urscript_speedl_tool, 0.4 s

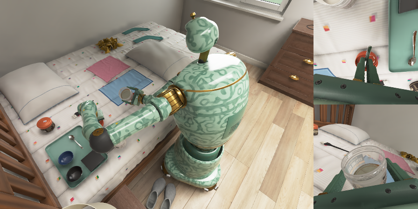R -203 805 775, -89 14 44, 31 -53 79, 92. L -357 825 536, -8 97 21, -92 1 -40, 7. Base. Camera 923, 2 76 65, 100 -2 0

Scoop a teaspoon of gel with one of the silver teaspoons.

speedl(in_tool([0.007, 0.137, 0.030, -0.68, 0.22, -1.06]), a=5) # right
rq_move(94) # right
speedl(in_tool([-0.124, -0.225, -0.072, 0.22, -0.13, 0.77]), a=5) # left
rq_move(255) # left
set_base([0.000, 0.000, 0.000])
